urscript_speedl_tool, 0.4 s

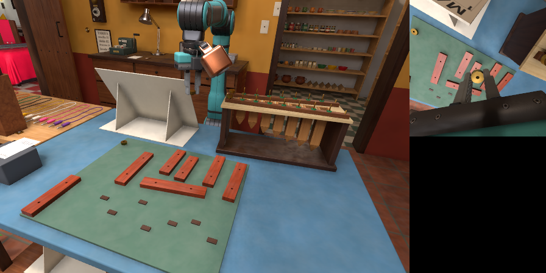R -33 217 742, 0 100 0, 92 0 39, 22. Base. Camera 1248, 2 47 88, 100 -4 0

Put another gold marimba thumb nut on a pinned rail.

speedl(in_tool([-0.079, 0.181, -0.059, 0.00, 0.01, -0.74]), a=5)
rq_move(216)
set_base([0.000, 0.000, 0.000])
